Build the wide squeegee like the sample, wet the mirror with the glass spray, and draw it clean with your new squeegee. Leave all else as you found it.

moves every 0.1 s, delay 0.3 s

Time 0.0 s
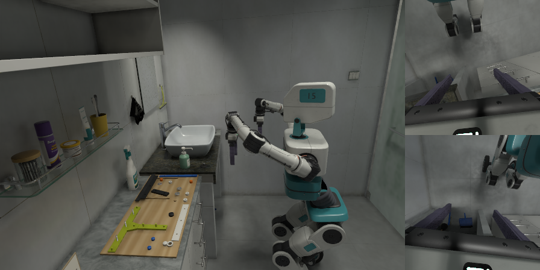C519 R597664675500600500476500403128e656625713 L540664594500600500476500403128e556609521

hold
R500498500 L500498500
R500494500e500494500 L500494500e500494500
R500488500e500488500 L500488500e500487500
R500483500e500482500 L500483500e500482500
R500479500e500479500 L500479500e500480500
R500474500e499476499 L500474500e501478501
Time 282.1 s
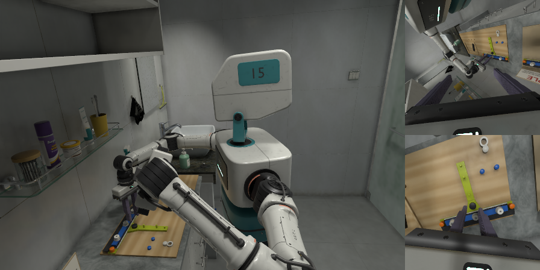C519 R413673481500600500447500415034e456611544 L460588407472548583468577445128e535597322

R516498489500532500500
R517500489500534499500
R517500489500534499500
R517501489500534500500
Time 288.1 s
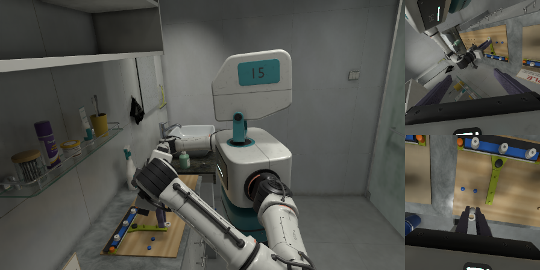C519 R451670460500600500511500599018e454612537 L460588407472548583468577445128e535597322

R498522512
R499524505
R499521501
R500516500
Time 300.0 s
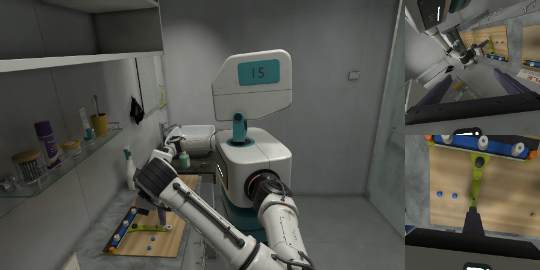C519 R447683477499600501513500599000e460619551 L460588407472548583468577445128e535597322

R500517500
R500520500
R500522500
R500522500
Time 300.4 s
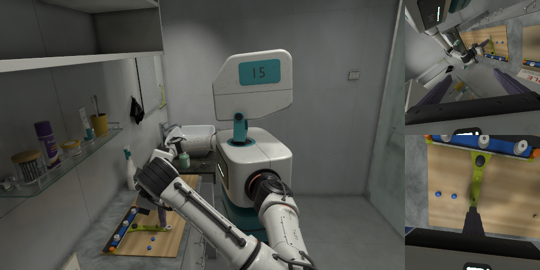C519 R447685477499600500512500599000e460620551 L461588407472548583468577445128e535596322

hold
hold
R500516500
R500511500
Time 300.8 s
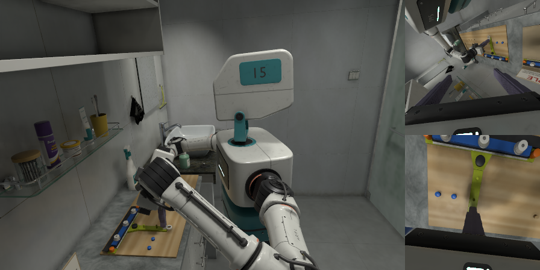C519 R447685477499600500512500599000e460620551 L461588407472548583468577445128e535596322

R500506500
R500501500
R500499500
R500496500
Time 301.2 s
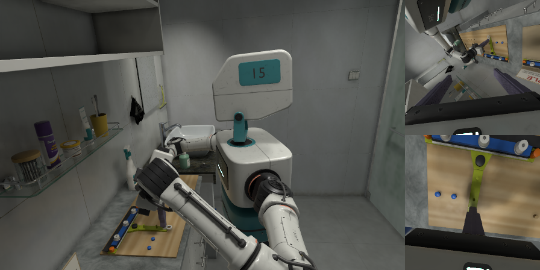C519 R447685477499600501512499599000e460620551 L460588407472548583468577445128e535597322

R500489500
R500482500
R499475502
R498471505500501500540
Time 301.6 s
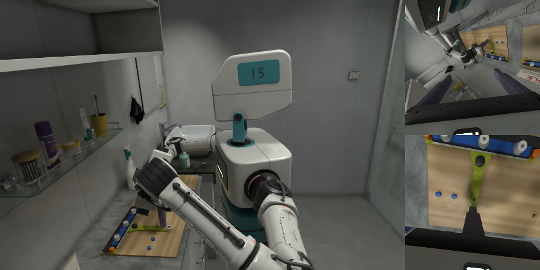C519 R447685477499600501512499599000e460620551 L460588407472548583468577445128e535597322

R497474514500502500540
R494480525500503500540
R491488537500504499540
R489495546500506499532
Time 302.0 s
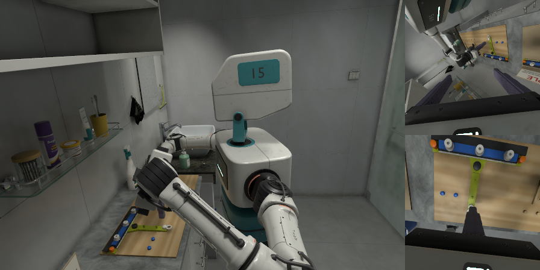C519 R447673479499600500513500599000e459615552 L460588407472548583468577445128e535596322

R488499551500507500500
R487500553500507500500e531494538
R487501554500507500500e532494534
R487501554500507500500e532494530
